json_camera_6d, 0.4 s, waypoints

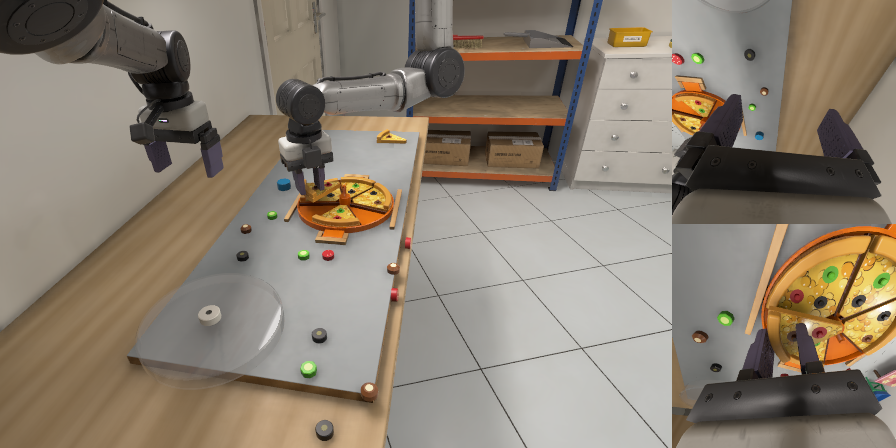R -55 -83 895, 7 84 54, 92 -26 28, 30. L -253 -102 732, 6 84 54, -95 -12 28, 94. Base. Camera 495, -6 -84 -54
{"right": {"position": [-0.055, -0.083, 0.895], "rotation": [-0.379, -0.484, 0.789, 0.923, -0.260, 0.285], "gripper": 0.030}, "left": {"position": [-0.253, -0.102, 0.732], "rotation": [-0.300, 0.536, -0.790, -0.952, -0.117, 0.282], "gripper": 0.094}, "base": [0.000, 0.000, 0.000]}

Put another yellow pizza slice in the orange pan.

{"right": {"position": [-0.060, -0.064, 0.885], "rotation": [-0.341, -0.493, 0.801, 0.938, -0.238, 0.253], "gripper": 0.018}, "left": {"position": [-0.253, -0.102, 0.733], "rotation": [-0.300, 0.536, -0.789, -0.952, -0.117, 0.282], "gripper": 0.094}, "base": [0.000, 0.000, 0.000]}
